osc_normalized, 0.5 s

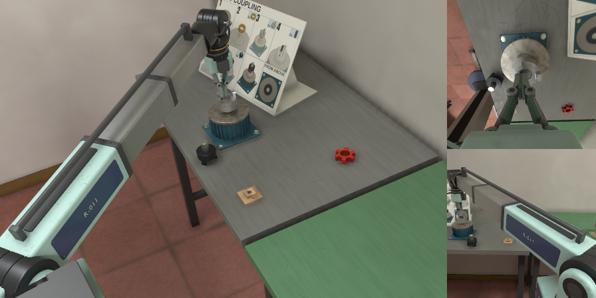R 495 -706 153, 0 0 -100, -16 -99 0, 0. Base. Camera -673 -97 975, 70 -35 -62, -53 -84 -13

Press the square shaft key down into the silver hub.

[-0.001, 0.002, -0.150, 0.000, 0.000, 0.000, 1.00, 0.000, 0.000, 0.000]
